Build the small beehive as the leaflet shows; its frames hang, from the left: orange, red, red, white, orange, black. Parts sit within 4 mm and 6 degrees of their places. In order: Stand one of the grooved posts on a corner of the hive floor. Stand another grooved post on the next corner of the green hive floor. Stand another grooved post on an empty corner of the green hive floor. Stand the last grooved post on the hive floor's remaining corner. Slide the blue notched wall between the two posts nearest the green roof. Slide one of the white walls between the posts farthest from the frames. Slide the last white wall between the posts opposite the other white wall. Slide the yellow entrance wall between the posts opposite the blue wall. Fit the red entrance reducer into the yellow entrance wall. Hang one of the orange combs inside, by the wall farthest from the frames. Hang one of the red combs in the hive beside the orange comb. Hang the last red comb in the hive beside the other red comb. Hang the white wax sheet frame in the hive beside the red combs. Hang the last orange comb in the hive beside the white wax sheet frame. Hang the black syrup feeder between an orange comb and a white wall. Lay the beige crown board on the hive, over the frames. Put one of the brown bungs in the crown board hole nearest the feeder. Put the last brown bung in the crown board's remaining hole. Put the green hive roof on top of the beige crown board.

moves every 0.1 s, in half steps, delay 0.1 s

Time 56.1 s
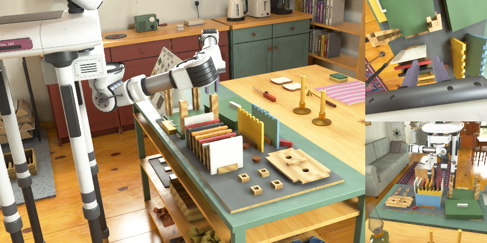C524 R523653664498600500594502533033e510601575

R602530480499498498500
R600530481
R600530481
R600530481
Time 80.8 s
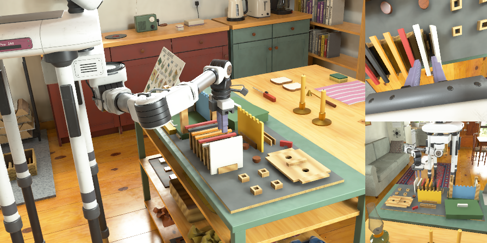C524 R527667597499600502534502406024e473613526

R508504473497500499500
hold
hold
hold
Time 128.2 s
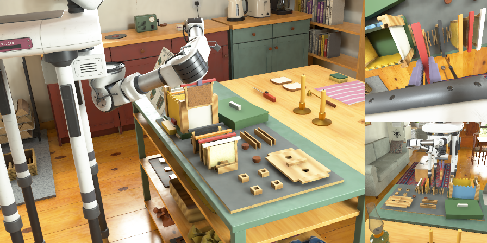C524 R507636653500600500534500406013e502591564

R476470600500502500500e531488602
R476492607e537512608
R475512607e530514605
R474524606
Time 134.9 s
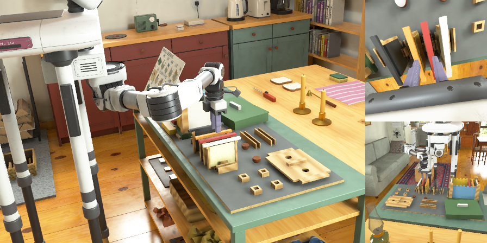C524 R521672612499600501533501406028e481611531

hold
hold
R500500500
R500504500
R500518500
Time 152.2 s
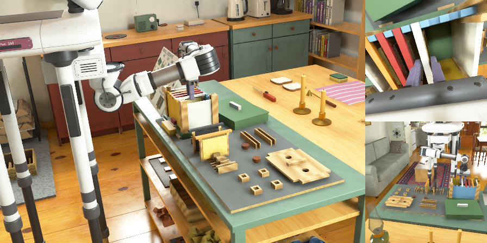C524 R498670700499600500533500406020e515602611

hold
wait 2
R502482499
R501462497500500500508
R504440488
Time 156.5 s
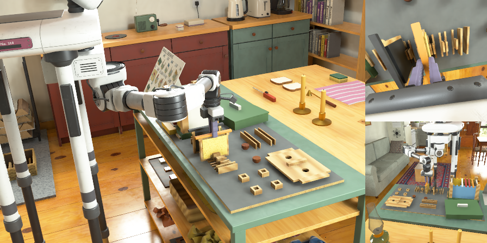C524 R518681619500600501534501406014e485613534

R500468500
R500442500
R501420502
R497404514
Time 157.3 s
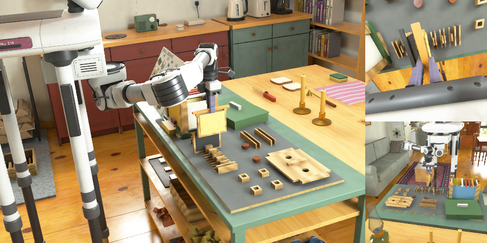C524 R517654624500600501534501406014e487601539

R479438586
R477448593
R476454596e549480584
R475460599e554498590
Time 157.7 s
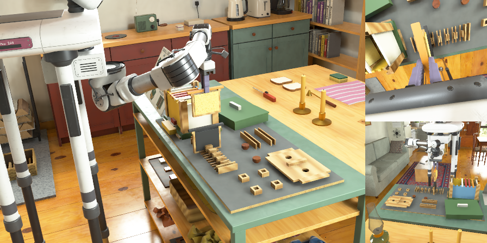C524 R513641642500600500534500406014e495590554

R476464600e545492594
R474468601500502500500
R473472604e531490602
R473480604e532508606
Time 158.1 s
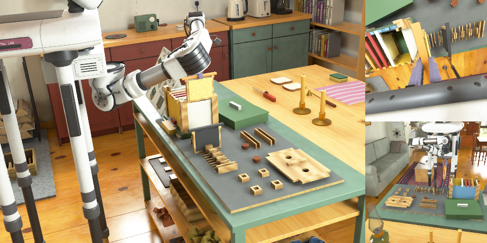C524 R508633663499600499533500406014e504587574

R475490603e523506605
R477508598
R477524587
R487534557
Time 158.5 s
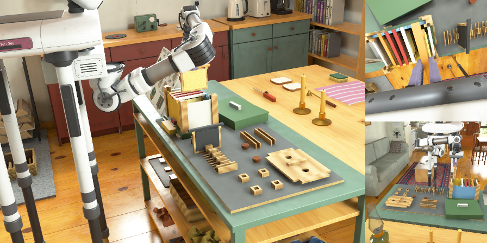C524 R503631685500600499533499406014e509588597

R495534526
R499524507
R501512502
hold
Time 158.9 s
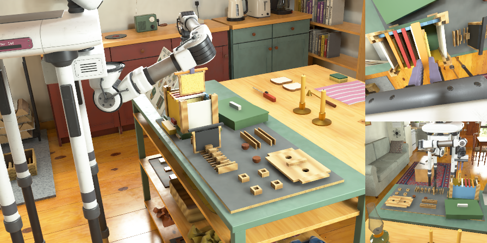C524 R501638693500600499533499406014e511589604

hold
R499498498
hold
hold
hold
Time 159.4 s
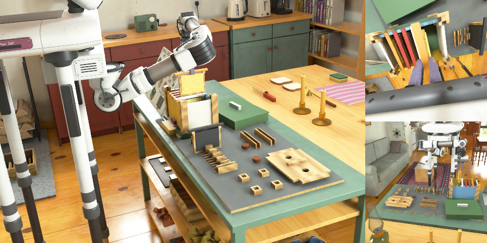C524 R501639693500600499533499406014e511590604

R500514500
R500532500
R500558500501500502500
R499578498
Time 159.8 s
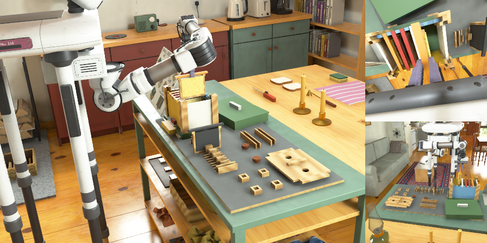C524 R501643693500600499533500406014e511591604

R500588500
R500586500
R498572501
R500554500
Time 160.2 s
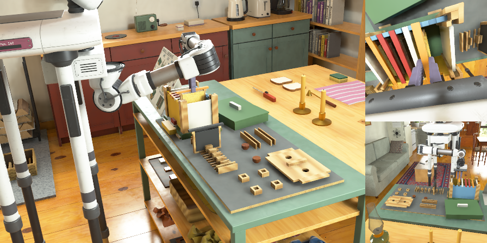C524 R500662693499600500533500406014e514599603

R500534500
R500522500
R500516500
R500514500
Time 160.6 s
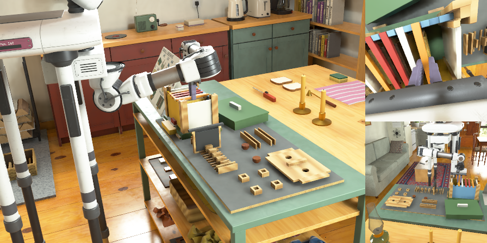C524 R500669693499600500533500406014e515603604

R500508500
hold
hold
R500502500500500500510
R500502500500500500507
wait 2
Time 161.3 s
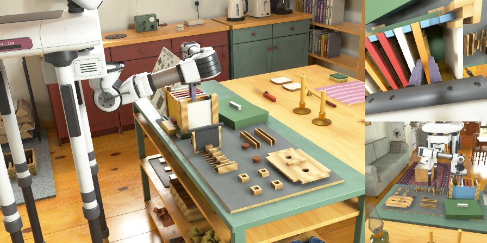C524 R500670693499600500533500406014e515603604

hold
R500502500
hold
hold
R500482500
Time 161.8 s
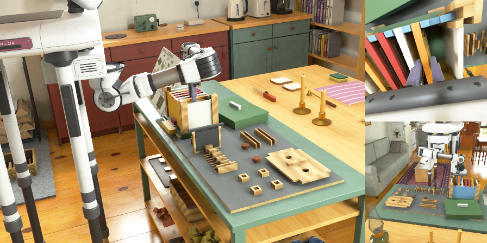C524 R500671693499600500533500406021e515603604

R499464498500500500508e498490496
R502446488
R505440476
R511456448
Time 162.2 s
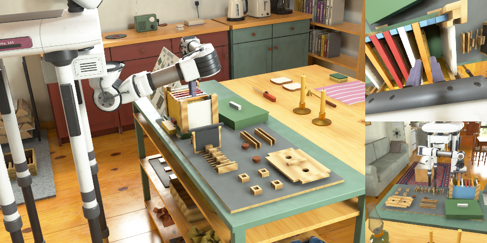C524 R501662691499600500533500406021e515601603

R517482420
R519506404
R520520401
R521528403
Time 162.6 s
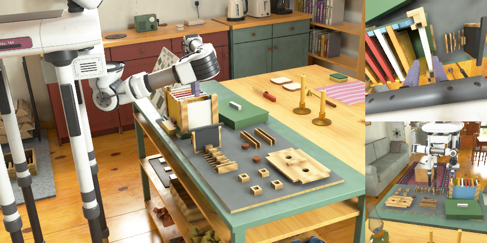C524 R504659674500600500533501406029e513599587

R521532403
R519534404e470528404
R520536406
R521534407
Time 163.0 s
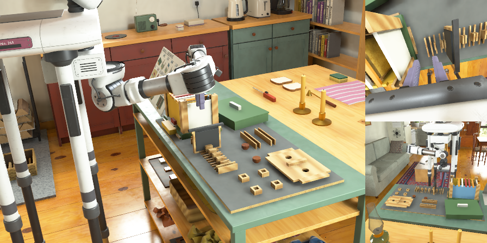C524 R508666654499600501533501406029e507603566

R518532413
R514524429
R509516453
R505508476
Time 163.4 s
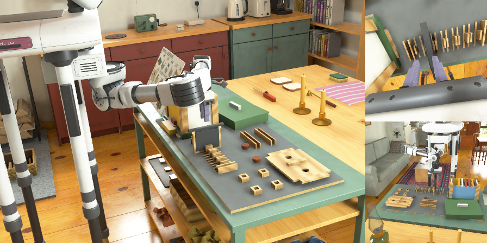C524 R511672638499600501533501406029e498608549

hold
hold
hold
R500518500499498498500
R500536500
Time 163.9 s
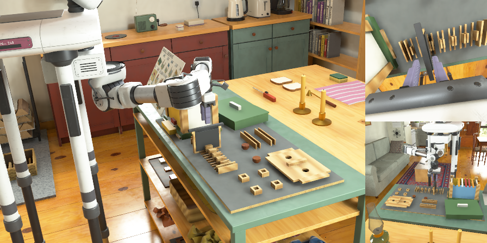C524 R512672636499600501533501406029e496608547

R498542501
R500534500
R500518500
hold
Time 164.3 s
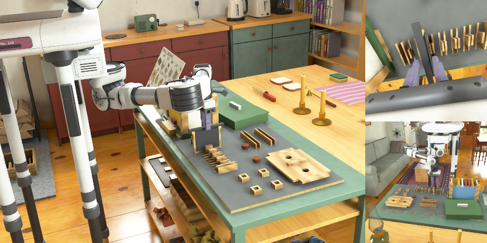C524 R512680636500600500534500406029e497612547

hold
R500500500500500500478
hold
hold
hold
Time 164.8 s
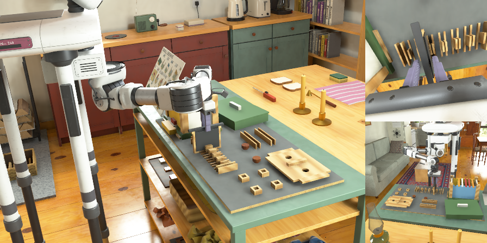C524 R511681636500600500534500406026e497612547

hold
hold
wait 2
R500486500
R500470500
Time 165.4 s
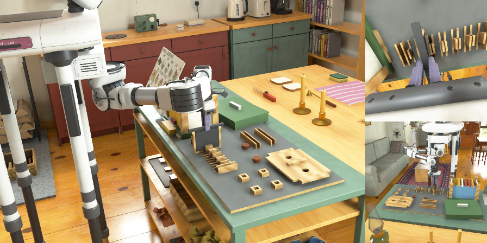C524 R511681636500600500534500406013e497612547

R500448500
R501428502
R497412510e497464510
R496404521
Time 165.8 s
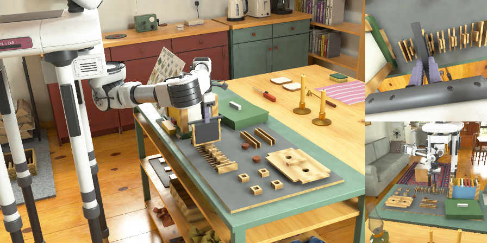C524 R512670636500600501534500406013e496607547

R494406537
R491412553
R488422565
R486428572
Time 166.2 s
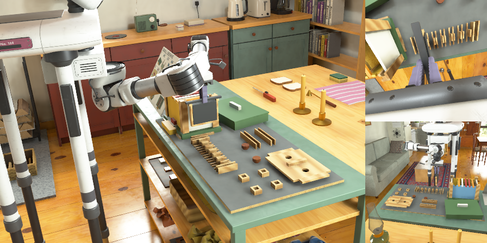C524 R511651643500600500534500406013e498597554

R485434580
R484440584
R483446587e530486589
R482452589e534504594
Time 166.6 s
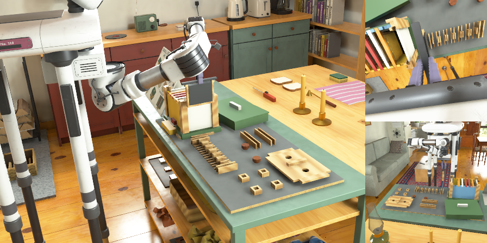C524 R508637659500600500534500406013e503588570

R484464593501502502500e527498597
R484480593
R485510575
R491538551
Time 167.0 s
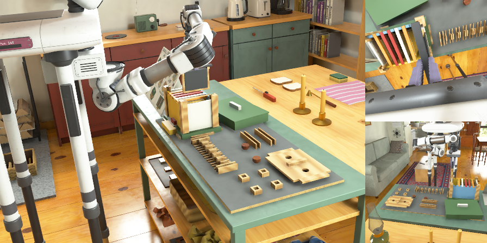C524 R505629679499600499533500406013e508586591

R497546525
R499540507
R500524500
R500510500
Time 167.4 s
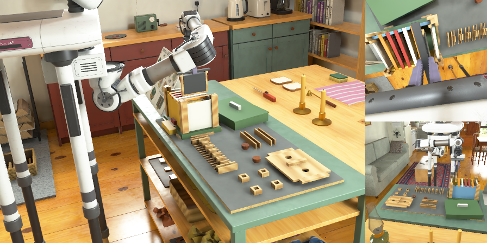C524 R503637686499600500533500406013e510589597

R500504500
hold
hold
hold
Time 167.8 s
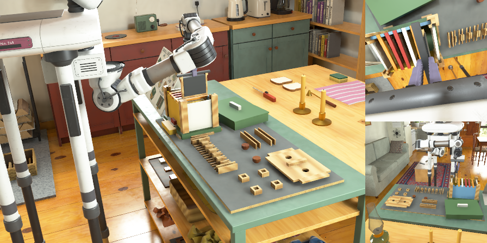C524 R503639686499600500533500406013e510589596

R500514500
R500532500
R500558500
R498578501
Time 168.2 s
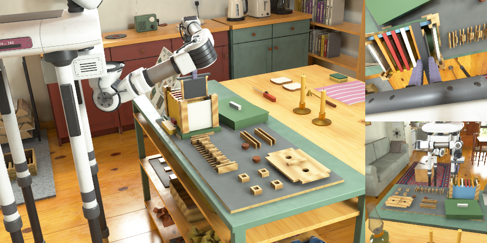C524 R503643686499600500533500406013e511591596

R498588501
R500586500
R502572499e512538502
R500556500
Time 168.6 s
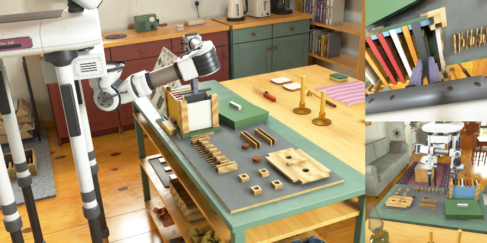C524 R503661686499600499533500406013e514598596

R500538500
R500522500
R500516500
R500514500
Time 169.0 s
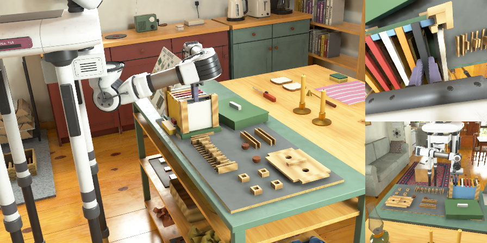C524 R503669686499600500533500406013e515603597

R500510500
hold
hold
R500504500498500501510
R500504500498500501507
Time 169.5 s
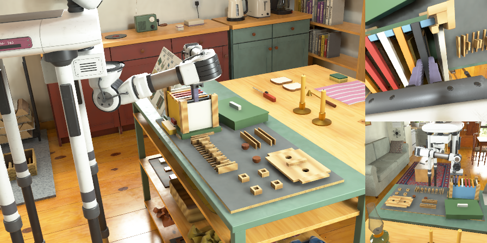C524 R503670686499600500533500406013e515604597

hold
R500502500500500500500
hold
hold
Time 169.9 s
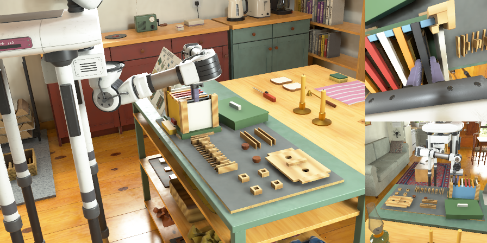C524 R503670686500600499533499406020e515603597

hold
hold
R500482500
R501460497500500500520
R509436490
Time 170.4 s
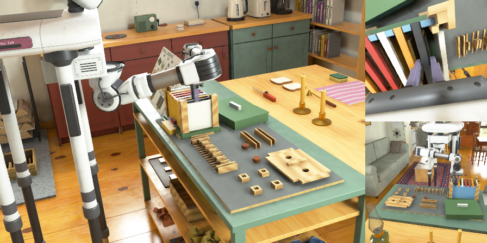C524 R503669686500600499533499406020e515603597

R523428476
R545446451
R563472431
R573496421
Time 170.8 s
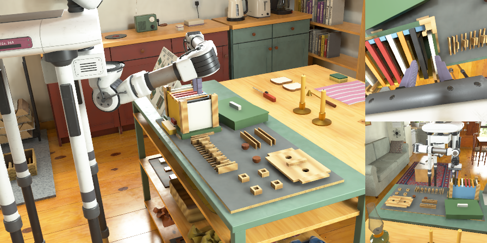C524 R508656680500600500533500406040e513597590

R577510419
R577520419e487528430
R575526420
R573528421
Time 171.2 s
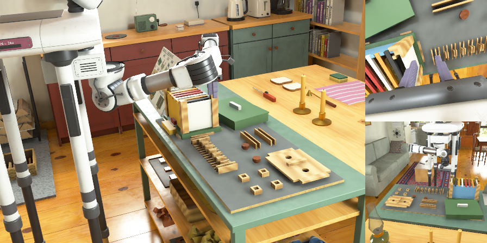C524 R524657664500600500533500406040e510601575

R573530421
R572534421
R572536421
R572536423
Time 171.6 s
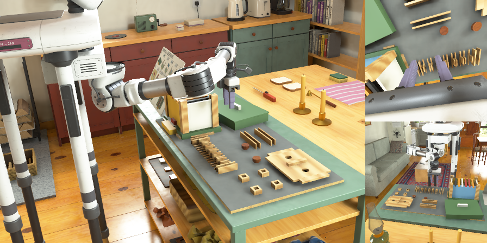C524 R539664647499600500533500406040e506606563

R572536423
R572538423500498500500
R572538421
R571538424
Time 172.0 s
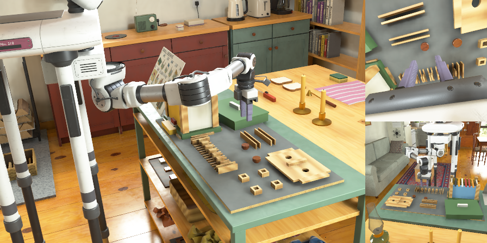C524 R556673629499600500534501406040e503613555

R572536421
R572536423
R572538423
R571538424
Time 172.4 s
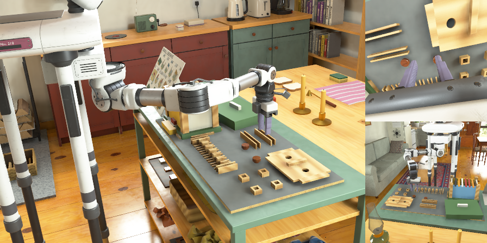C524 R569680614499600501534501406040e503617554

R571538424
R571538424
R568536427
R553528444
